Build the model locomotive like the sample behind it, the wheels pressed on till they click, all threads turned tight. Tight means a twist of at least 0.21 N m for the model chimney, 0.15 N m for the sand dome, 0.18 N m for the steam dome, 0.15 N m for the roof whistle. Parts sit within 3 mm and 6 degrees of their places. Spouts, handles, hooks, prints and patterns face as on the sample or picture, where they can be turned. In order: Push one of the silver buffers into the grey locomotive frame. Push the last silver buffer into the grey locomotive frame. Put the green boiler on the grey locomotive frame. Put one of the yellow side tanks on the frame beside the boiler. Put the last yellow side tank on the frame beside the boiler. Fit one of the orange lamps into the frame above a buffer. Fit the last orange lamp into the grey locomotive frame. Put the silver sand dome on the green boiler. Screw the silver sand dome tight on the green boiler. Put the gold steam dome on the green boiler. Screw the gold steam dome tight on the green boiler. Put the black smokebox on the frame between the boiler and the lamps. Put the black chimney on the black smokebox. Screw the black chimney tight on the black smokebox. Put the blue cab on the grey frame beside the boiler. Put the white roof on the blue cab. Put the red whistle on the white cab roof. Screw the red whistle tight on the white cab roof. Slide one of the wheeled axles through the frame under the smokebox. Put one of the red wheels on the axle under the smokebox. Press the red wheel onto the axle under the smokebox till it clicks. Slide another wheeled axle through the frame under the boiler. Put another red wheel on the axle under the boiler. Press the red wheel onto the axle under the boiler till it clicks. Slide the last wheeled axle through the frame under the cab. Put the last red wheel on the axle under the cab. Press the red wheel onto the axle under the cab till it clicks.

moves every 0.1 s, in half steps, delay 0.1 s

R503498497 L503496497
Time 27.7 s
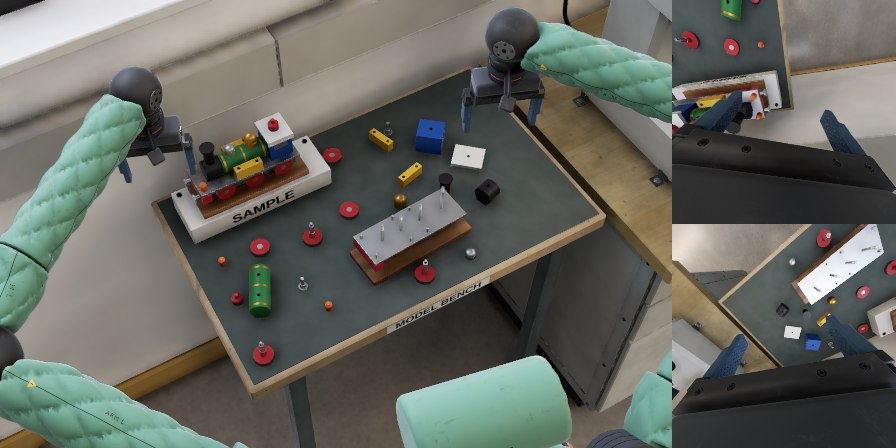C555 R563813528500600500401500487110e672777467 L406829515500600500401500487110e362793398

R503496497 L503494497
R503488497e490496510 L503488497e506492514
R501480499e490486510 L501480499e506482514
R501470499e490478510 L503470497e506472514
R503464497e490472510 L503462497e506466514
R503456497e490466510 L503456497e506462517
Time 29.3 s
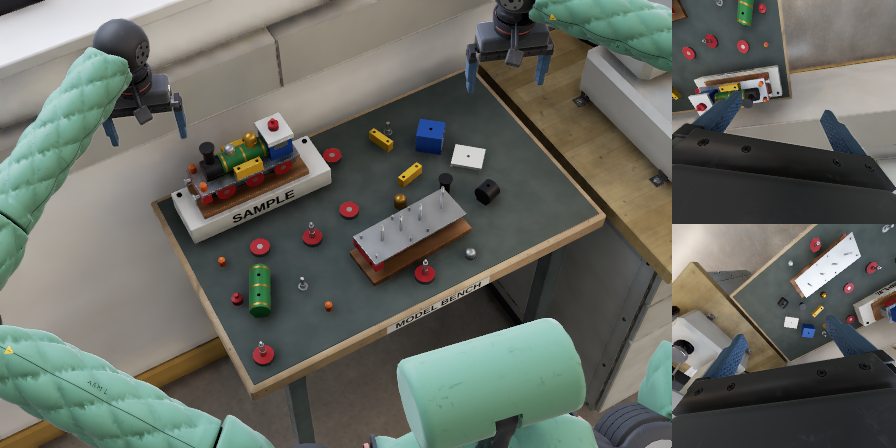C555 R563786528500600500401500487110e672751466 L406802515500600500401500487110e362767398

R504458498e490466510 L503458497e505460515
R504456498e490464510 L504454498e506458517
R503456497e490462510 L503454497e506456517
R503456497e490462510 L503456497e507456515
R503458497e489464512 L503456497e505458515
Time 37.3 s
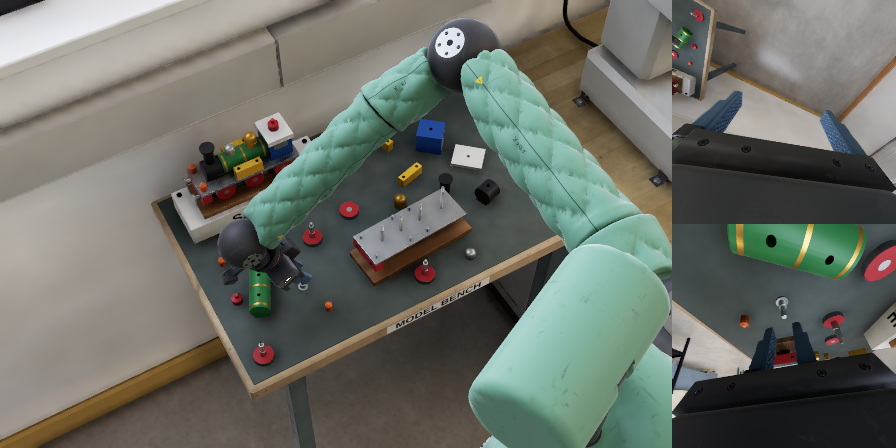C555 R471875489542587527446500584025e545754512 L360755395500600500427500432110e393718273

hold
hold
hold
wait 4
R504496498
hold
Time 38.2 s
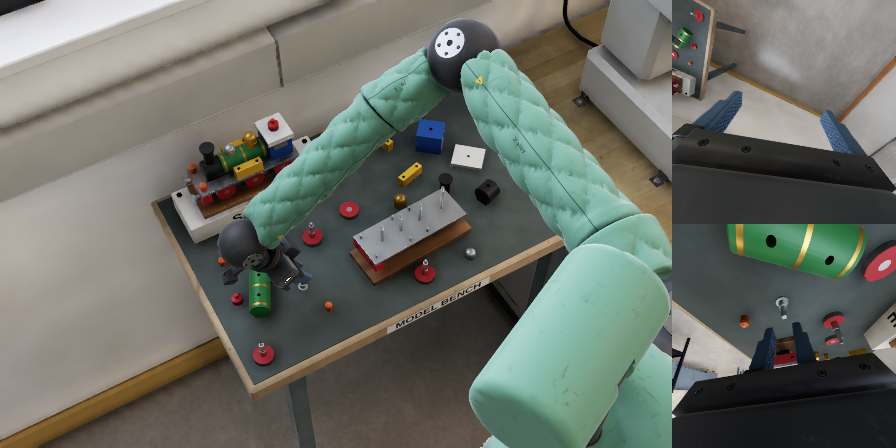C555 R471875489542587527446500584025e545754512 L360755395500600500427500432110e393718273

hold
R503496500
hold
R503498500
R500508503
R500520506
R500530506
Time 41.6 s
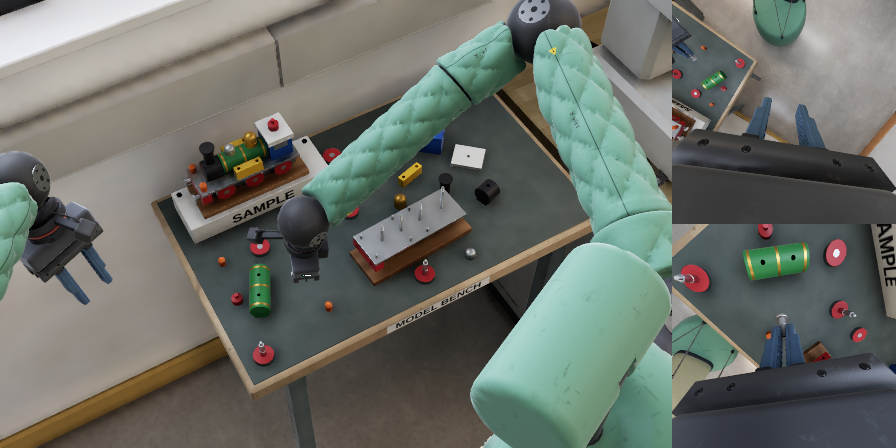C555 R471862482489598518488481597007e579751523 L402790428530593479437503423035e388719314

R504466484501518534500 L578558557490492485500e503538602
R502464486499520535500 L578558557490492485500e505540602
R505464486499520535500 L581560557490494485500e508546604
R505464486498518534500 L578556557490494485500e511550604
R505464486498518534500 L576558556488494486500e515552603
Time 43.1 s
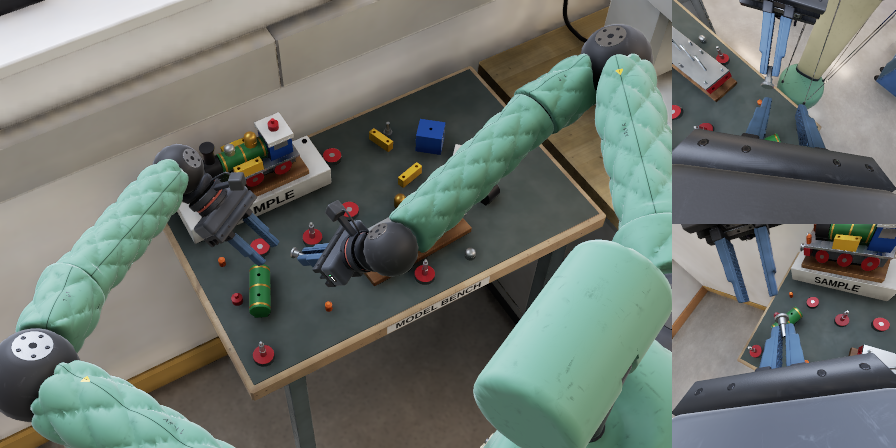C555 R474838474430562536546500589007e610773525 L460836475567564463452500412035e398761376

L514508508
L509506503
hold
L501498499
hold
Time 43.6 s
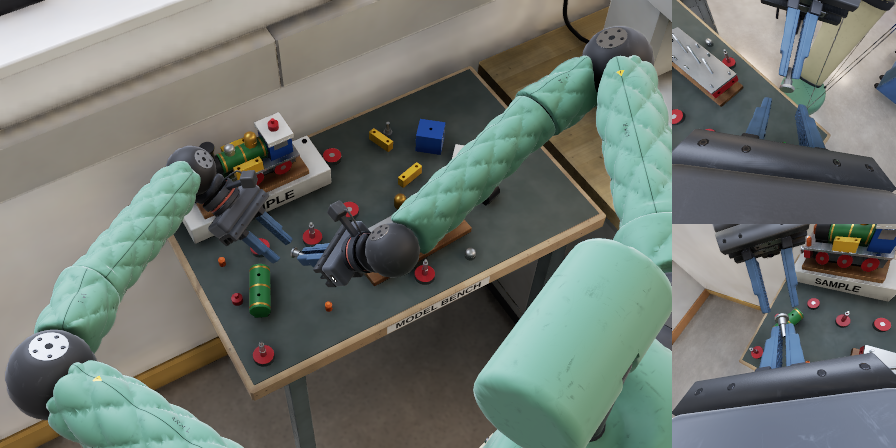C555 R474837474429561536546501589007e611774525 L464840478570561463453500412035e400767379

hold
hold
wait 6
R497498494 L500496492
R496498493 L500494492
hold
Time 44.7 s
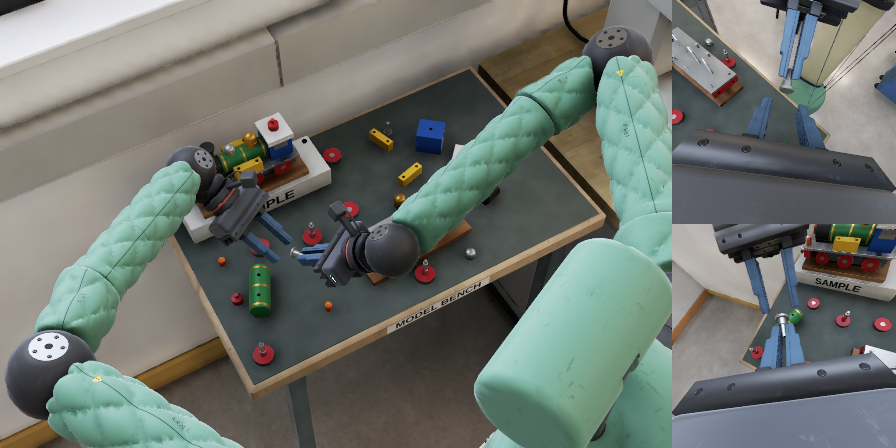C555 R473837474429561536546501589007e610774525 L464839478570561463453500412035e400767379

hold
hold
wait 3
L507498493
L514498488499498499500
L518496487
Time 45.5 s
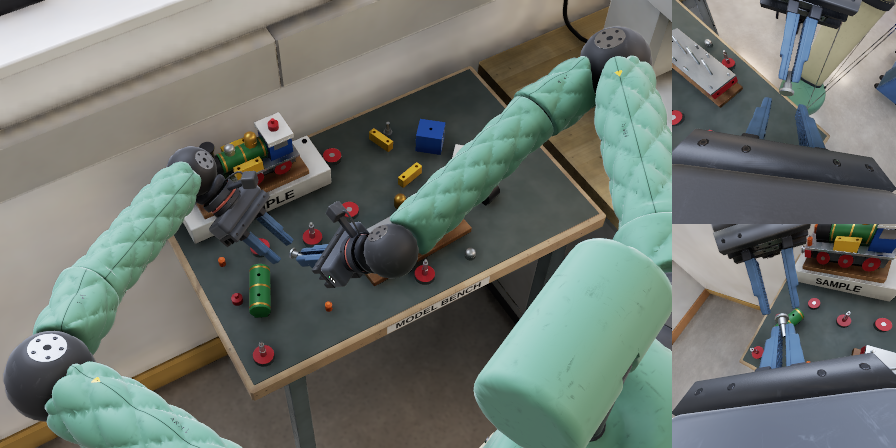C555 R473837473429561536546501589007e610774525 L465839477570561463453500412035e400767379

L521494487
L517494488
L511496491
hold
L503496497501500499500
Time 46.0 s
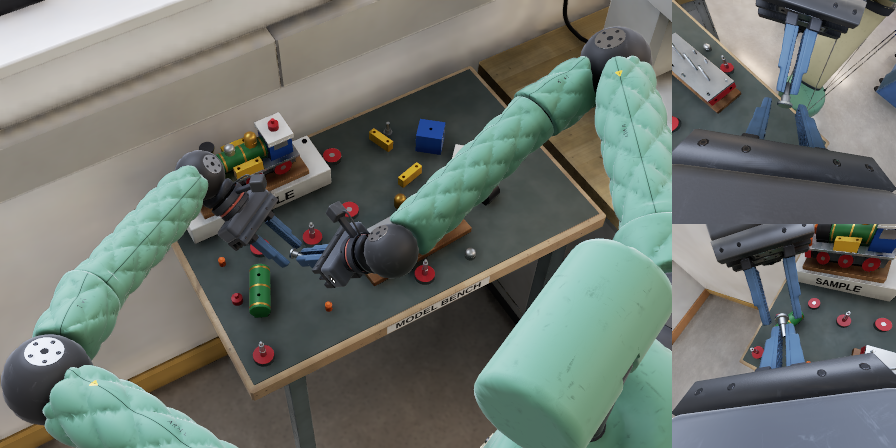C555 R473837473429561536546501589007e610774525 L469839475570561463454499411035e399767378

L500496497501500499465
hold
hold
hold
hold
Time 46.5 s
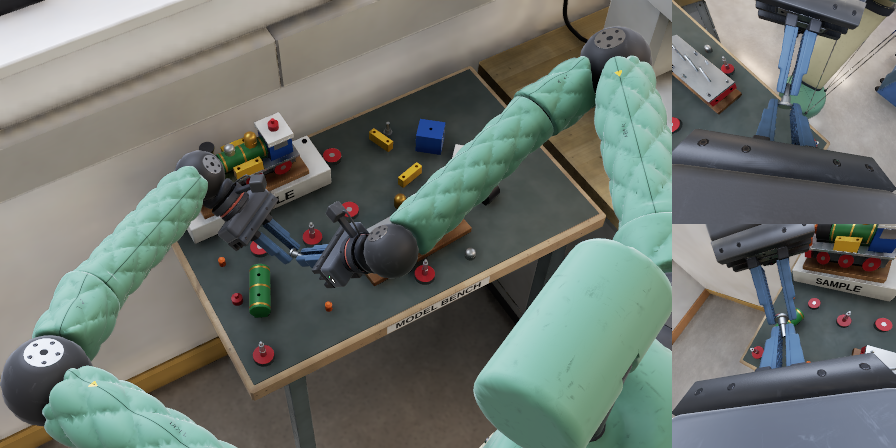C555 R473837473429561536546501589007e610774525 L469839475571560463454500411019e399767378

hold
hold
hold
R500498497501500499521
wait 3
R504492493
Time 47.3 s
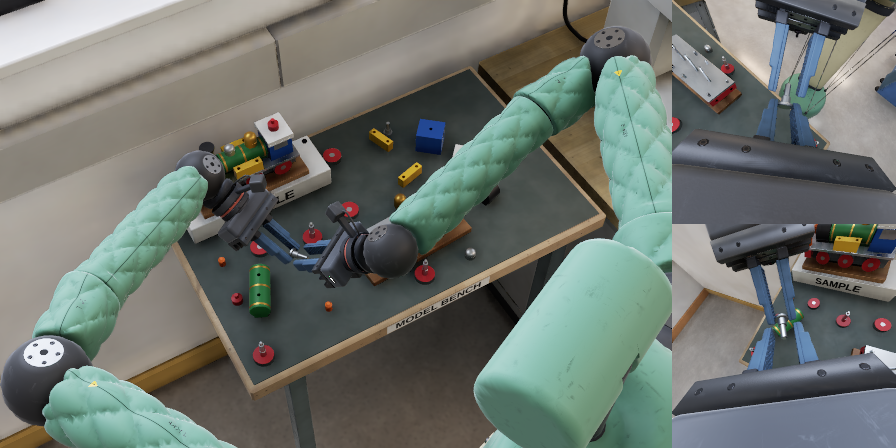C555 R473837473430561537546500589028e610774525 L469839475571560463454500411019e399767378

R514486488
R524480487 L496498499
R535480489500496497500e530482498 L492500503501498501500e510506515
R540490499501490490540 L493508507500492503500e506522508
R541506515501482482540 L502518510500484503500e501544499
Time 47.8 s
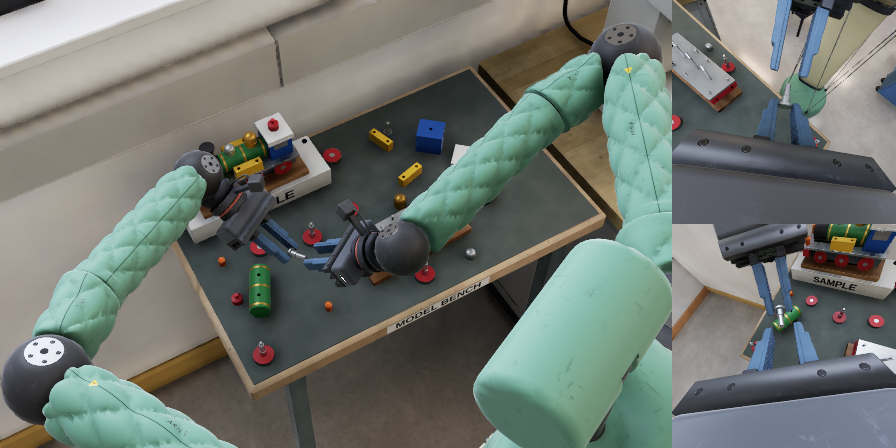C555 R479834472430562535544499590028e614772525 L468839476571561464455500411019e399767378

R542524526501478476540 L513530507500476503500e497556492
R541528536501474476540 L523536508500470503500e495540487
R545538537501472473537 L533546506500464503500e495538487
R545532540501472473500 L534540510502462504500e495526487
R545532540501472470500 L536542509500462506500e497518492
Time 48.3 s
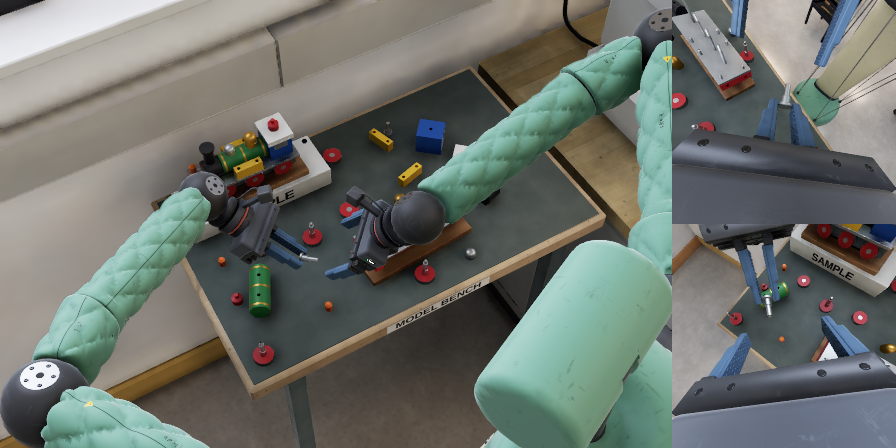C555 R490841481438576522523491597099e629763523 L473849479576563482479498402019e397775373

R546536538499474472500 L533546506500462506500
R545534540501472473500 L531544508500462506500
R545532540502472472500e514486497 L530542509502462504500
R545532540502472472500e510498498 L533544509502464504500
R548534540501472470500 L533544509500464506500
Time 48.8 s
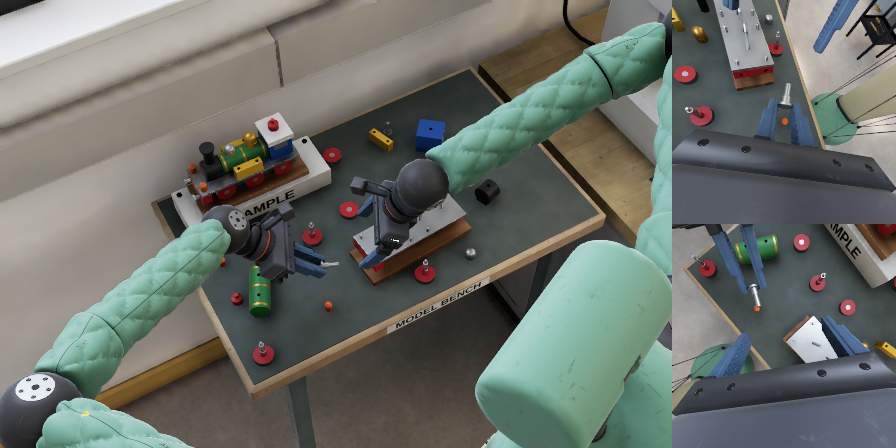C555 R501851492455589509496487599099e638755521 L482861482574566508512498401019e395777369

R549534541502472472500e503504500 L533544509500462506500
R546532541502472472500e499520501 L530542509500462506500
R549532541502472472500e497516503 L531542508500462506500
R546530541501472473500e485502505 L530538509502466504500
R548532540501474473500 L528532508500472503500
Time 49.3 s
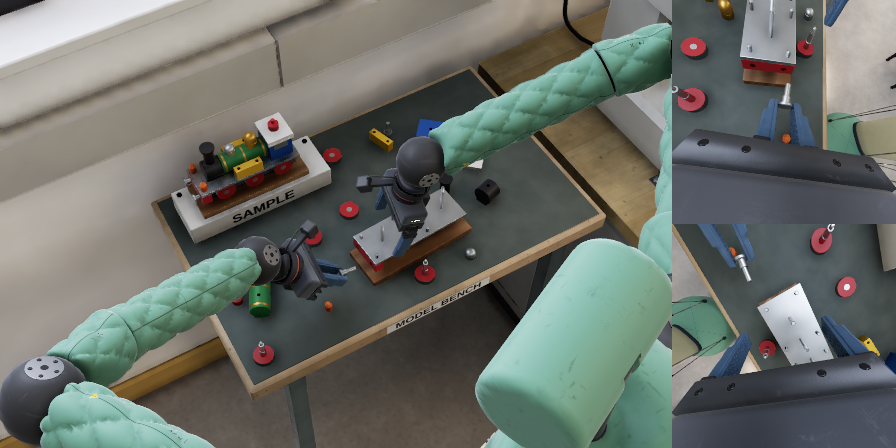C555 R514860504477597502468491594099e642757520 L490873486565570531544499410019e396773373

R546532541502472472500e480518506 L526522508500482503500
R541522539502476474500e483524506 L519504509500490503500
R533520529502482480500 L514500505
R522510518501488487500
R514508508501492493500 L503496497
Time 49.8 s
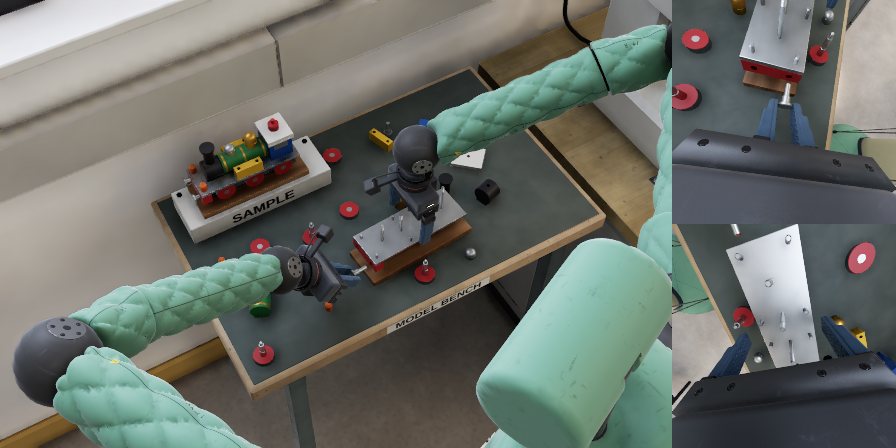C555 R524867514497600500448498586099e641759521 L495877489559571539555500416019e402765382

R506500503501496496500 L501496496
R501498499
hold
hold
hold
hold
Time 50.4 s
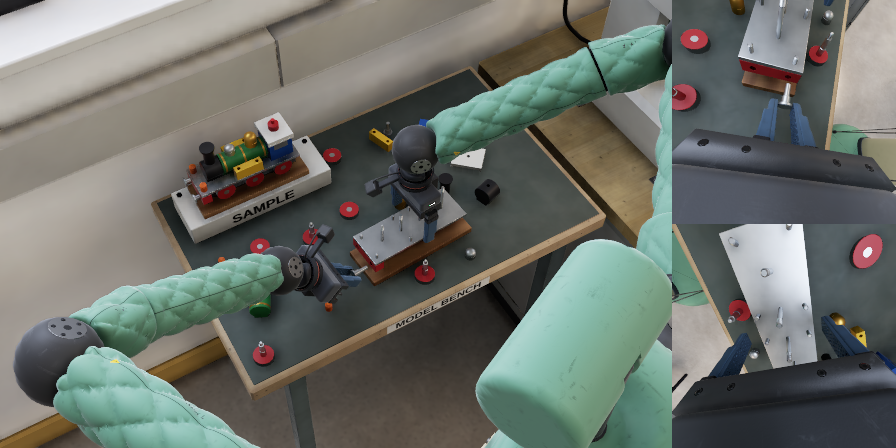C555 R525868515500600500446500584099e640759521 L495877488559571538555500416019e402765383

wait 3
R500506497
R499514499499498499500
R500520500
R499520499500500500500
R500514497
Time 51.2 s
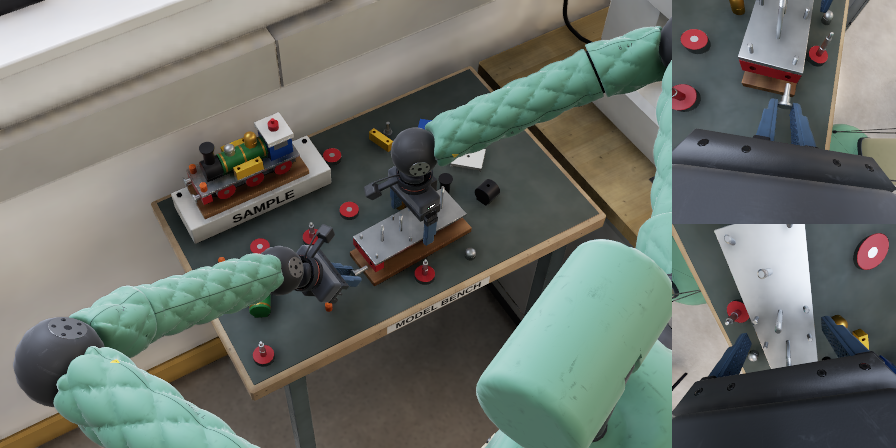C555 R525871515500600499445501584099e639761521 L495877488559571538555500416019e402765383

R500508497
hold
hold
R500498497500500500471
hold
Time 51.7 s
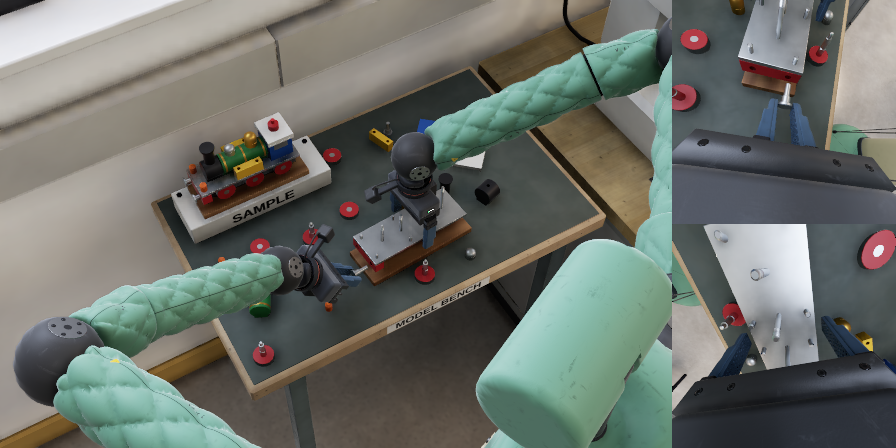C555 R525874515500600500446500584099e638762521 L495877488559571538555500416019e402765383

hold
hold
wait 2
L501496499
L504496501501502499500
L504496504
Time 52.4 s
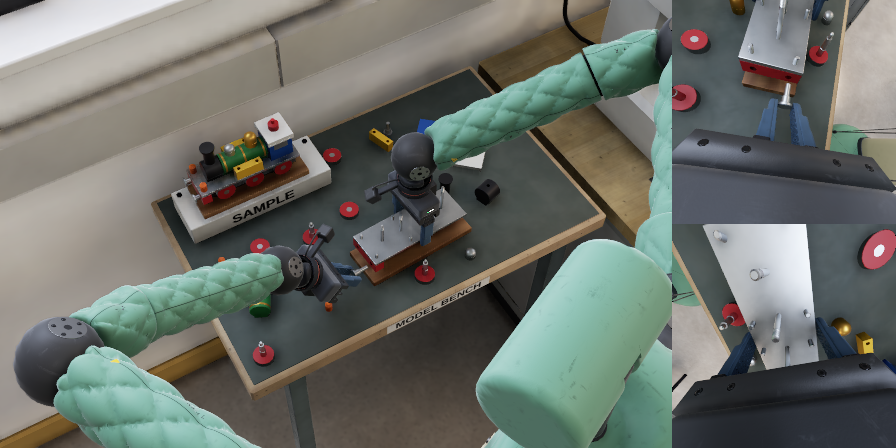C555 R525874515500600500446500584081e638762521 L495877489559571538555500416019e402765383

L504498504501502499500
L506496503
L509498503
L510496504
L510496504
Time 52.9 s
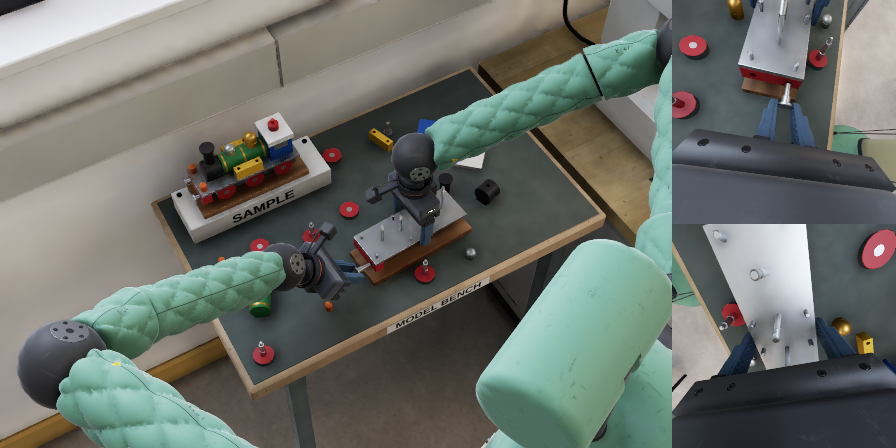C555 R525874515500600500446500584081e638762521 L497877490561570538554500416019e402768383

L510496504
L511496505
L514496505
R500496497 L498496496
hold
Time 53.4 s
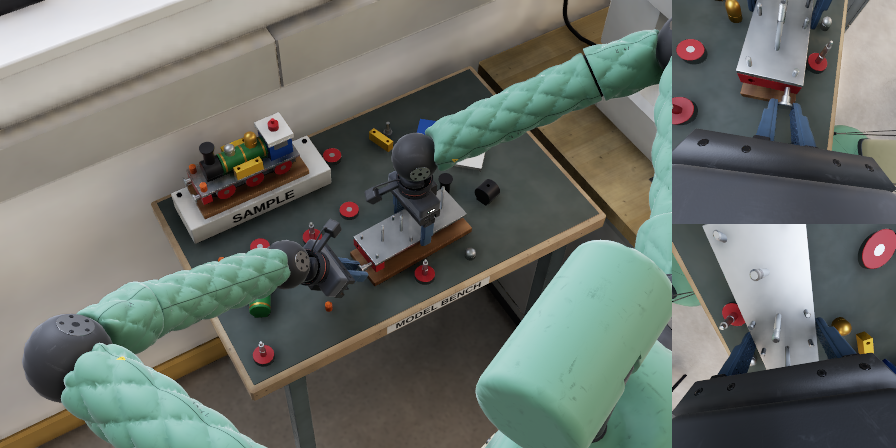C555 R525874515500600500446500584081e638762521 L499877491560570538553500415019e404767386

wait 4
L497496497
L500496500
L504496501
R497496497 L507496504
L510496507
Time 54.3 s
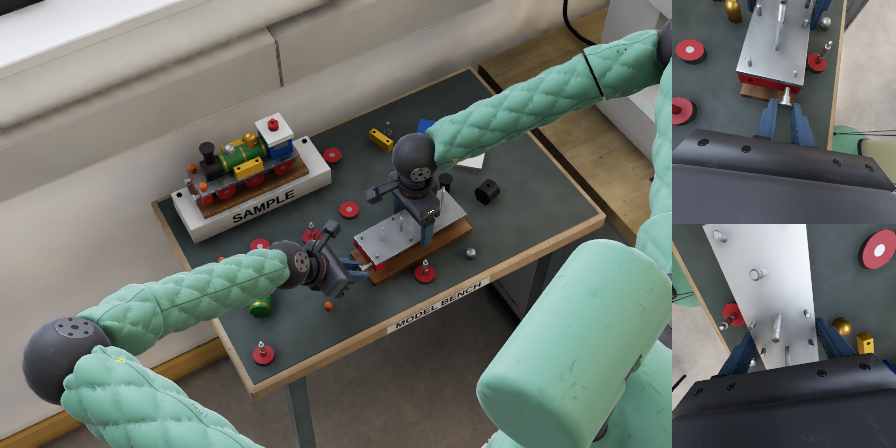C555 R525874515500600500446500584081e638762521 L499877491561570538553499415019e404768385

R496496496 L514496508
L516496509
R494496494 L516496509
L516496509503500500500
L516496509
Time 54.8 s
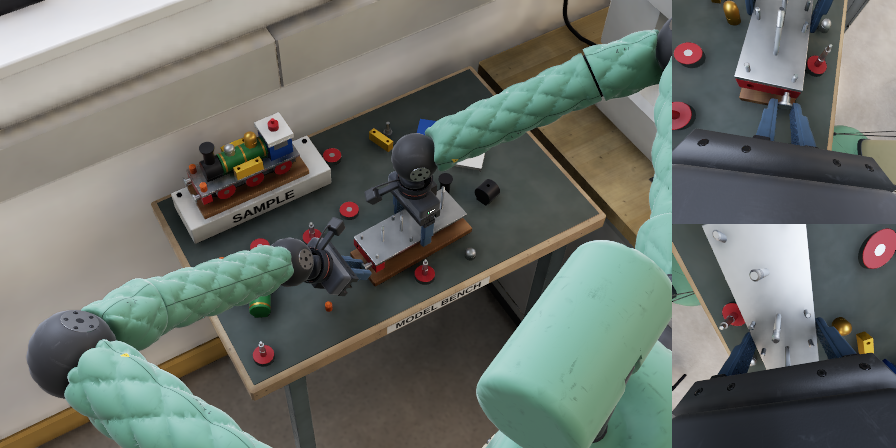C555 R525874515500600500446500584081e638762521 L501877492560571537553499415019e405767387

R493496493 L516496509
R500496497500500500500 L500496497500500500500
hold
L499496499501498499500
hold
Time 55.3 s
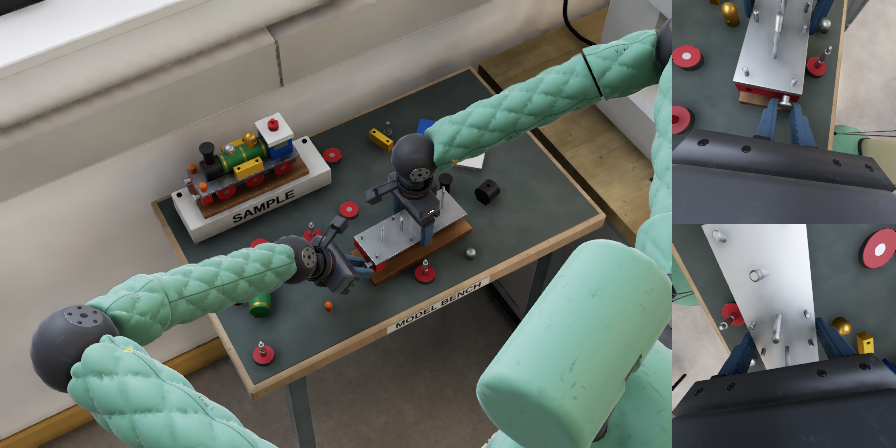C555 R525874515500600500446500584081e638762521 L501877493560571537552500415019e406767388

hold
hold
R500496497500500500517 L499496499503498500512
hold
hold
hold
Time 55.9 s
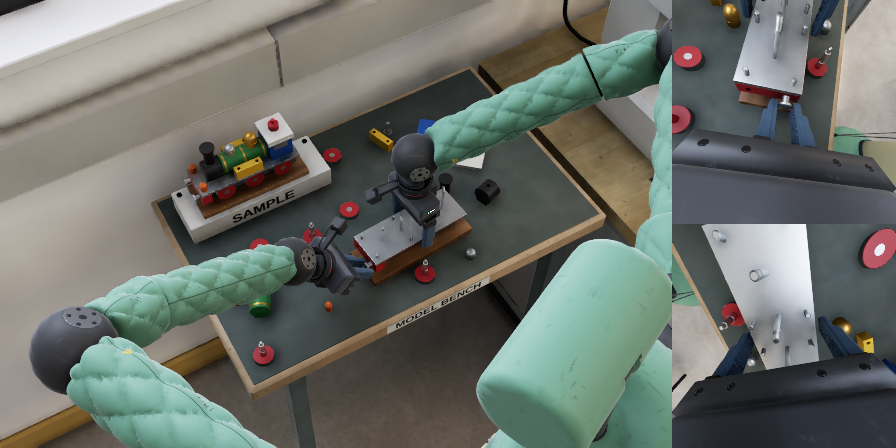C555 R525874515500600500446500584098e638762521 L501877493560570538553500415022e406767388

R500496497
R500486497 L494494492
R500470497 L486488486
R500444497 L480484484
R500420497501500499460 L478484482
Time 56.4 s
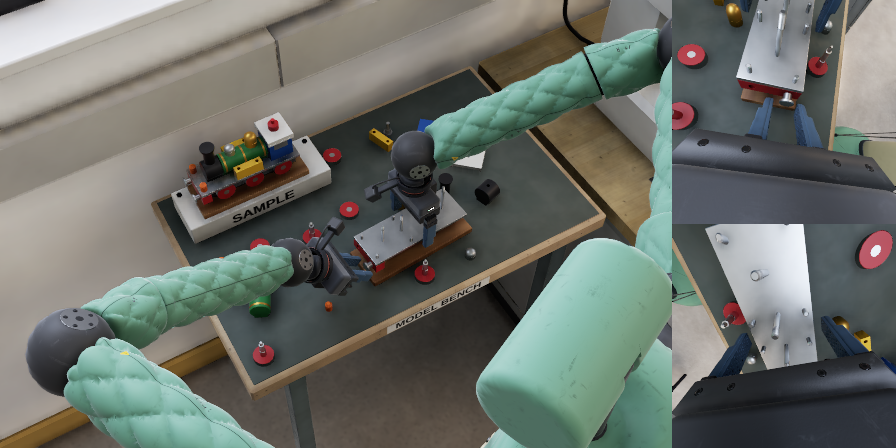C555 R525872515500600500446500584098e639761521 L500877492560570538554500416031e405766386

R500410500503500497460e506470497 L481486485
R502414504501500496460e496468499 L488490489
R499430521503500494460
R495448540505500491472
R493474562505500489500
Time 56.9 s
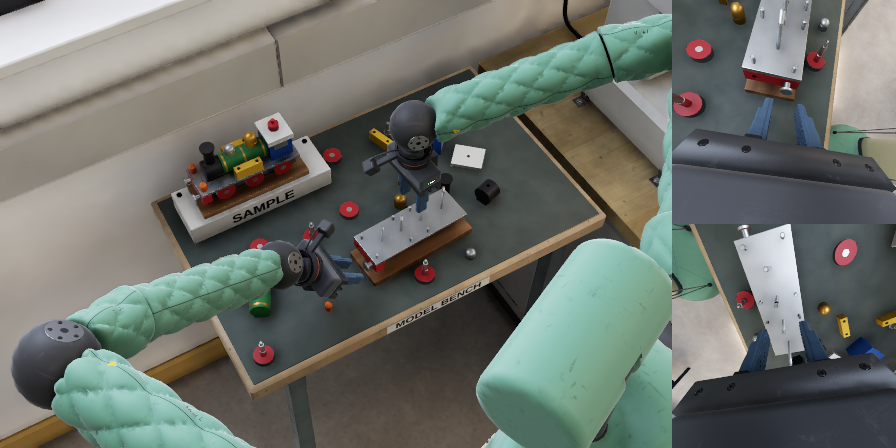C555 R525852517503600502446500584032e643754520 L496874489560570539554501416031e402765382

R489484584508500486500
R488494596509500484500e442490514
R487494606511500486500e431486514
R487494612512500484500
R487494612512500484500
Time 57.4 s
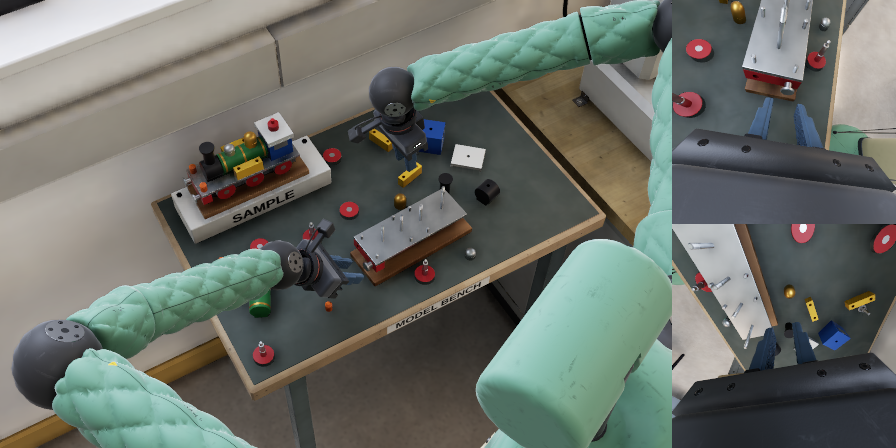C555 R522849540514599508446501584025e633750522 L496875490560570538554500416031e402765382

R487496609511500483500
R487496609512500484500 L500496497
R489498608512500484500e413504511
R489502608512500484500e401510511
R488516599512500484500e401520508
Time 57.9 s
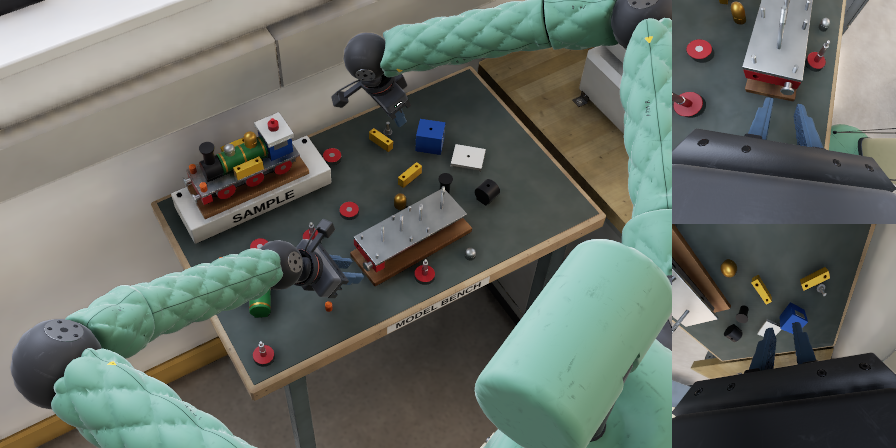C555 R518849569528594517446501584025e616749524 L496874490560570538554500416031e402765382

R489534587511500486500
R495556564510500487500
R496572545507500490500
R498582523507498493500e436578503
R500578508506498494500e455582501
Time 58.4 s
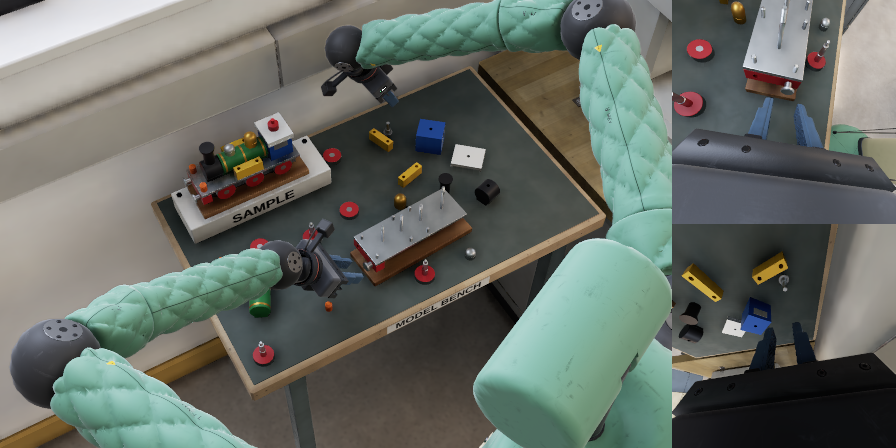C555 R515860590540589524447501585025e598756525 L496874490560570538554500416031e402765382

R503562497
R501542496
R501522496
R500510497
hold
